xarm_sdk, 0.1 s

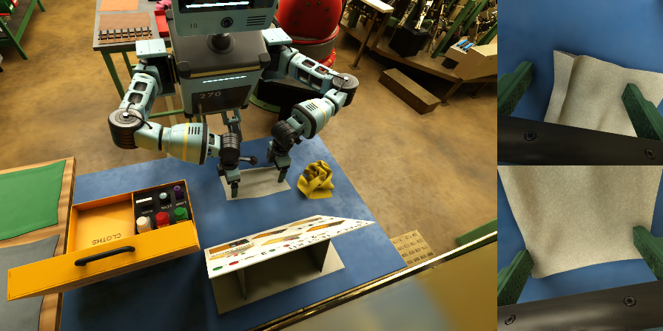R 488 -69 14, 0 0 -100, 100 1 0, 108. L 479 128 13, 1 1 -100, 100 1 1, 97. Base. Camera 991 -206 812, -56 23 -80, 31 95 6
right.set_servo_cartesian([488.0, -68.5, 13.7, 179.8, -0.1, 90.6])
right.set_gripper_position(833)
left.set_servo_cartesian([479.3, 128.1, 13.3, 179.6, -0.3, 90.7])
left.set_gripper_position(748)
base.move(0.0, 0.0, 0.0)

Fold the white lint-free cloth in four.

right.set_servo_cartesian([490.3, -69.2, 11.7, 179.8, -0.2, 90.7])
right.set_gripper_position(835)
left.set_servo_cartesian([481.8, 128.4, 11.4, 179.9, -0.3, 90.7])
left.set_gripper_position(749)
